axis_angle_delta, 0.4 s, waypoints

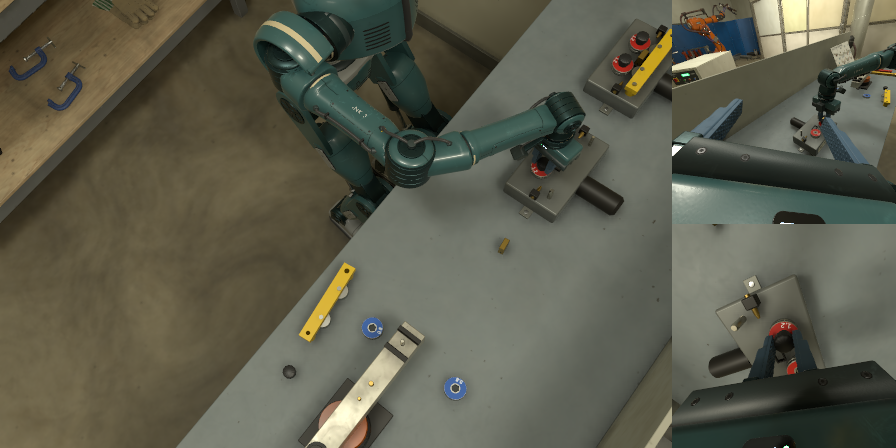R 519 -6 90, 0 0 -100, -99 16 0, 25. L 428 323 375, 69 -71 -16, -71 -61 -34, 110. Base. Camera 699 -694 1438, -31 22 -93, 77 63 -11

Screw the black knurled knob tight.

right position: 0.0 0.0 0.0; rotation: 0.01 0.03 1.00 17.4; gripper: 4.0
left position: 0.0 0.0 0.0
base: 0.0 0.0 0.0
